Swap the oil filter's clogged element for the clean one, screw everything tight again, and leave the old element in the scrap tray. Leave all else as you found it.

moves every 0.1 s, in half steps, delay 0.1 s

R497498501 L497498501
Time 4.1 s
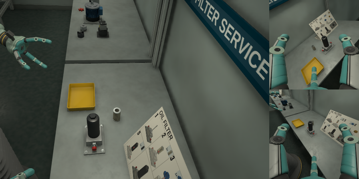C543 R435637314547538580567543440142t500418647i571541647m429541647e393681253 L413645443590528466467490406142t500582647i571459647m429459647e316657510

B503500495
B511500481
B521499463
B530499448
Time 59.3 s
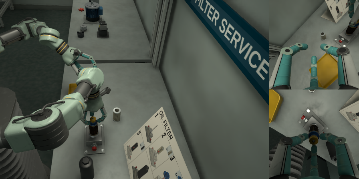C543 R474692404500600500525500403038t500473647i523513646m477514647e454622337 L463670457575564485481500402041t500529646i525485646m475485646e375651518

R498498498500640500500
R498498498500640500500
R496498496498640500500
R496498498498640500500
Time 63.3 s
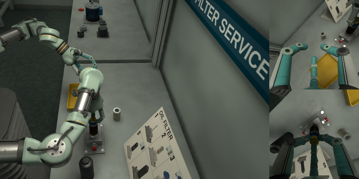C543 R474693404500600500578500563020t500482646i516509646m484508646e455653339 L463670457575564485481500402041t500529646i525485646m475485646e375651518

R496496498502366500500
R496494498502360500500t500513494i484490491m516492491
R496496498502356500500t500514493i483489490m519491490
R496494496502356500500t500516492i481488488m521490488
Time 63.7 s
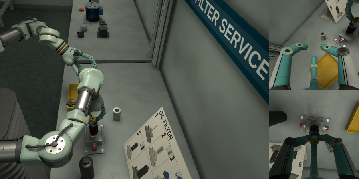C543 R474693404500600500516500599020t500482646i516509646m484508646e456648337 L463670457575564485481500402041t500529646i525485646m475485646e375651518

R496496496502356500500
R496494496500356500500
R496494496500356500500i481487488
R496494496500356500500
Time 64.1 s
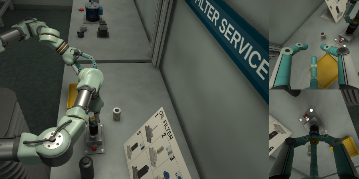C543 R474693404500600500440500580019t500483646i515509646m484508646e456642335 L463670457575564485481500402041t500529646i525485646m475485646e375651518

R496494496502356502500
R496494496502356502500
R496494496502356500500
R496494496502356500500i482487488m521492488
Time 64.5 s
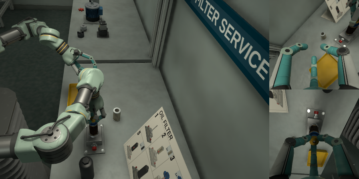C543 R474693404500600500401500511019t500482646i515509646m484508646e456636335 L463670457575564485481500402041t500529646i525485646m475485646e375651518

R496494496500356500500
R498494496500356500500e498480506
R498494494500356500500
R498494494502356500500
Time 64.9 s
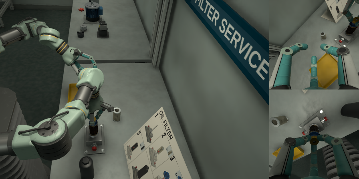C543 R473693404500600500423500436019t500482646i516509646m484508646e456632335 L463670457575564485481500402041t500529646i525485646m475485646e375650518

R498494494502356500500
R498494494502356500500
R498494494502358500500
R498494496500358500500
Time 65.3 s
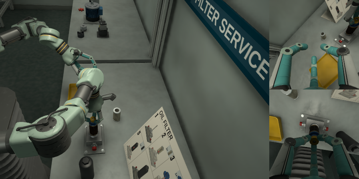C543 R473693404499600500494500400019t500482646i516508646m484508646e456628335 L463670457575564485481500402041t500529646i525485646m475485646e375650518

R498494496500356500500
R498494496502356498500
R500494496502356500500
R500494496502356500500
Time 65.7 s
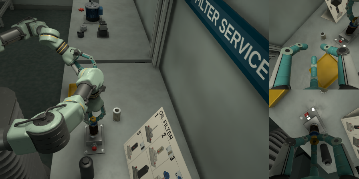C543 R473693404500600500567500426019t500482646i516508646m485509646e455624336 L463670457575564485481500402041t500529646i525485646m475485646e375650518

R500494496500356500500e497494510
R498494496502356500500
R498494496502356500500
R498494496502356500500
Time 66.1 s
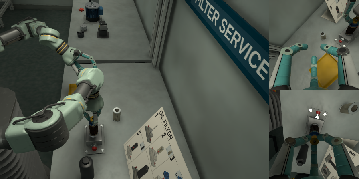C543 R473692404500600500600500497019t500482646i517508646m485509646e454623336 L463670457575564485481500402041t500529646i525485646m475485646e375650518

R498494496502356500500
R498494498500388498500t501516492i479488487m519490489e493474513
R498494498500432500500
Rt501515492i480489488m518490490
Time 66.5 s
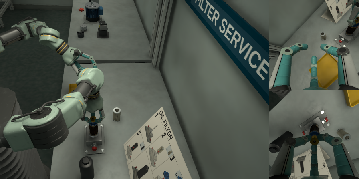C543 R474692404500600500576500565019t500483646i517508646m485509646e454620337 L463670457575564485481500402041t500529646i525485646m475485646e375650518

Rt501514493
Rt501512495i484490491m514493493
R498494496t501510495i486491492m513494494
Rt501507497i490494495m509496496
R498494496500502498500t500502499i497499499m502499499
R498494498500508498500t500499500i501500500m499500500
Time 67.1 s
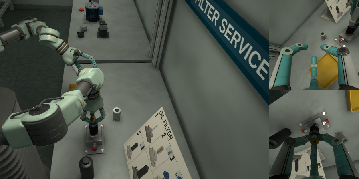C543 R474692404500600500571501570020t500482646i517509646m485509646e453618337 L463670457575564485481500402041t500529646i525485646m475485646e375650518

R498496498500522500500t500498500i501501500m498501500
R496496498500546500500t500497500i502501500m497501500
R496498498500580500500t500495500i504503500m495503500
R496498498500610500500t500494500i505504500m495503500
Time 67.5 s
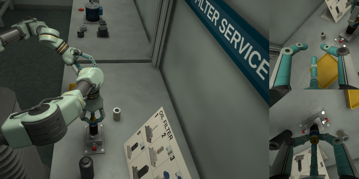C543 R474692404500600500578500562025t500479646i519510647m483510646e453618337 L463670457575564485481500402041t500529646i525485646m475485646e375650518

R496498498500628500500i503503500m496503500
R496498498500636500500m497502500
R496498498500640500500
R498498498500640500500
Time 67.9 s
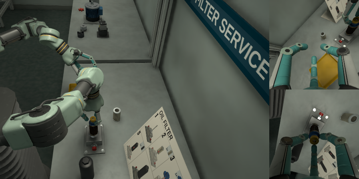C543 R473692404500600500600500502036t500474646i523513647m478513646e454619337 L463670457575564485481500402041t500529646i525485646m475485646e375650518

R498498498500640500500
R498498498498640500500
R498498498498640500500
R498498498498640500500
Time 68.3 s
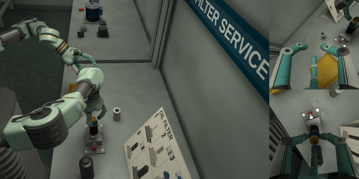C543 R473692404499600500572501431037t500473646i523513647m477514646e454621337 L463670457575564485481500402041t500529646i525485646m475485646e375650518

R498498498500640498500
R498498496500642498500
R498498496498642500500
R498498498500640500500
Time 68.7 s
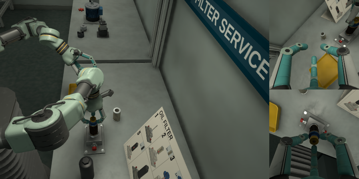C543 R473692404500600500501500400037t500473646i523513647m477514646e454622336 L463670457575564485481500402041t500529646i525485646m475485646e375650518

R498496498498640500500
R498498498498640500500e504528502
R498498498498640500500
R498498498500640500500
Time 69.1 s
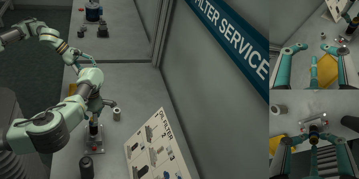C543 R474692404500600500430500428037t500473646i523513647m477514646e455625336 L463670457575564485481500402041t500529646i525485646m475485646e375650518

R498496498500640500500
R498498498500640500500
R496498498498640500500
R496498498498640500500
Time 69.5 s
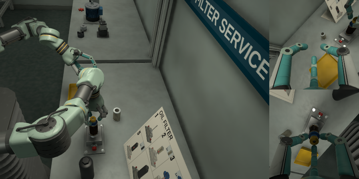C543 R474692404500600500400500499037t500473646i523513647m477514646e456629335 L463670457575564485481500402041t500529646i525485646m475485646e375650518

R496498498498642500500
R498498498498642498500
R498498496498640500500
R498498496500640500500
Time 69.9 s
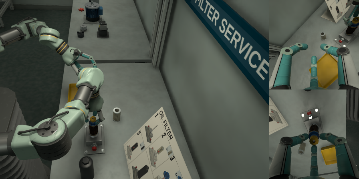C543 R473692404500600500429500570037t500473646i523513647m477514646e456632335 L463670457575564485481500402041t500529646i525485646m475485646e375650518

R498496498500640500500
R498498498500640500500
R496498498498640500500
R496498498498634500500
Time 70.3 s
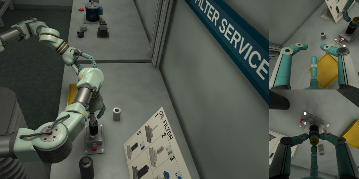C543 R474692404500600500500500600037t500473646i523513647m477514646e456636335 L463670457575564485481500402041t500529646i525485646m475485646e375650518

R496498498498616500500e499538510 Le502502500
R498496498500596498500e497568514
R498498498500584498500
R498498498500566500500
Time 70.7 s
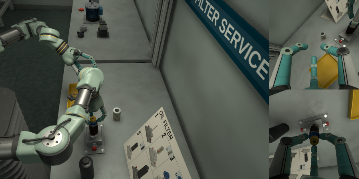C543 R473692404500600500563500578037t500473646i523513647m477514646e456642336 L463670457575564485481500402041t500529646i525485646m475485646e375650518

R496500498500542500500
hold
hold
hold
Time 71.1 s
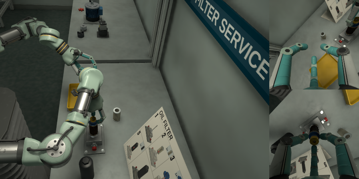C543 R473692404500600500583500556037t500473646i523513647m477514646e455653338 L463670457575564485481500402041t500529646i525485646m475485646e375650518

hold
Rt500504500i496498500m503498500
Rt500510500i491495500m509495500
Rt500504499i494497498m505497498
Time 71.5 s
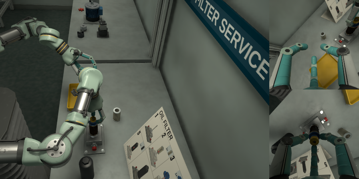C543 R473692404500600500583500556034t500476646i521512647m478513646e455653339 L463670457575564485481500402041t500529646i525485646m475485646e375650518

Rt500502500i498499500m501499500
Rt500501500i499499500m501499500
Rt500508497i490494496m509495496
Rt500514494i482490490m518490491
Rt500517492i479488487m521488488
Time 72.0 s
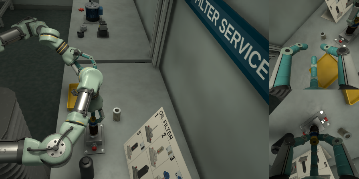C543 R473692404500600500583500556023t500481646i516509646m483510646e455653339 L463670457575564485481500402041t500529646i525485646m475485646e375650518

R498496496500492500500
R498496496500456500500
R500494496500412500500
R500494496502378500500
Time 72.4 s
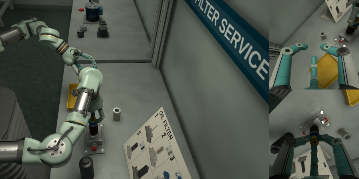C543 R473692404500600500579500561019t500483645i515508645m484509645e455653338 L463670457575564485481500402041t500529646i525485646m475485646e375650518

R500494498502364500500
R500494498502358500500
R500496498502356500500
R500494498502356500500
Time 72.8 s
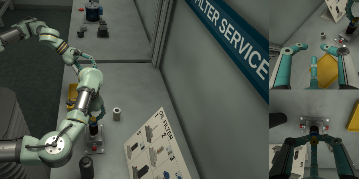C543 R473692404500600500520500598019t500483646i515508645m484509645e456647337 L463670457575564485481500402041t500529646i525485646m475485646e375650518

R498494498502356500500
R498494498502356500500i480491489m519488489
R498494498502356500500
R498494498502356500500
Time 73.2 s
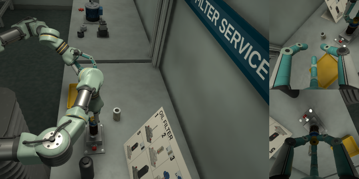C543 R474692404500600500443500582019t500483646i515508645m484509645e456641335 L463670457575564485481500402041t500529646i525485646m475485646e375650518

R498494500502356500500
R496496500500356500500
R496496500500356500500
R496494498502356500500
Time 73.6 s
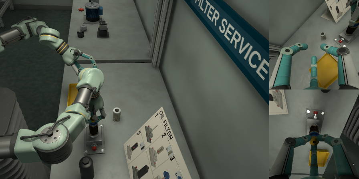C543 R474692404500600500401500516019t500483646i515509646m484509646e456636335 L463670457575564485481500402041t500529646i525485646m475485646e375650518

R496494498502356500500e498480502
R496494498502356500500
R496494498500356500500
R496494498500356500500
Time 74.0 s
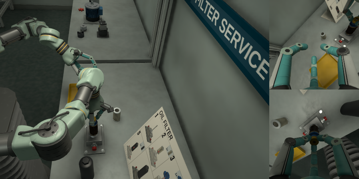C543 R474692404500600500420500439019t500483646i515509646m483509646e456631335 L463670457575564485481500402041t500529646i525485646m475485646e375650518

R496494498500356500500
R496496498502356500500
R496494496502356502500
R496494496502356500500
